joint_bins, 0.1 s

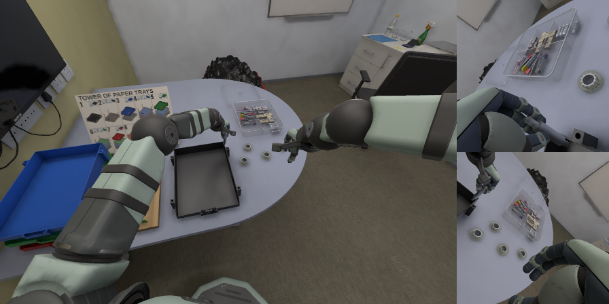R joints 147 19 46 116 46 -3 -5, 503 -100 309, 0 0 -100, 100 10 0, 30, tips 13 18 105, 20 60 105, 5 61 105, -9 34 55. L joints 104 2 18 50 12 -17 -18, 718 144 137, 0 -1 -100, -99 13 -1, 2, tips 12 -33 103, 20 -53 106, 5 -43 103, -8 -36 47. Torso joints 724. Base. Camera 133 14 705, 65 12 -75, 19 -98 0

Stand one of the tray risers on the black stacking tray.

128 128 128 128 128 128 128 95 128 128 128 128 128 128 128 128 128 128 128 128 127 127 128 126 128 128 128 0 128 128 128 128 128 128 128 128 128 128 128 128 128 128 128 128
